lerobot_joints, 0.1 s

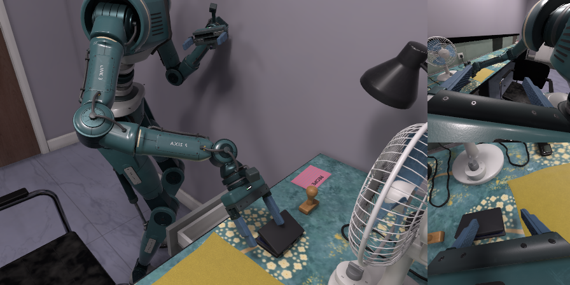R joints -6 55 -9 91 11 -54 -110, 444 -573 817, 50 -51 -70, -71 -71 1, 92. L joints 14 4 -21 129 -91 83 -50, 274 -59 1129, -25 -97 -7, -94 26 -21, 110. Torso joints 447. Camera 334 -1117 1373, -2 86 -50, 100 2 0
{"right_j1.pos": -5.8, "right_j2.pos": 55.3, "right_j3.pos": -9.4, "right_j4.pos": 90.8, "right_j5.pos": 10.6, "right_j6.pos": -54.1, "right_j7.pos": -109.8, "right_grip.pos": 84, "left_j1.pos": 14.3, "left_j2.pos": 4.2, "left_j3.pos": -21.5, "left_j4.pos": 128.8, "left_j5.pos": -91.2, "left_j6.pos": 82.6, "left_j7.pos": -50.5, "left_grip.pos": 100, "t1.pos": 447.3}

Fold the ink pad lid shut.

{"right_j1.pos": -4.0, "right_j2.pos": 55.3, "right_j3.pos": -11.3, "right_j4.pos": 88.4, "right_j5.pos": 15.6, "right_j6.pos": -54.3, "right_j7.pos": -112.7, "right_grip.pos": 84, "left_j1.pos": 14.3, "left_j2.pos": 4.2, "left_j3.pos": -21.5, "left_j4.pos": 128.8, "left_j5.pos": -91.2, "left_j6.pos": 82.6, "left_j7.pos": -50.5, "left_grip.pos": 100, "t1.pos": 447.4}
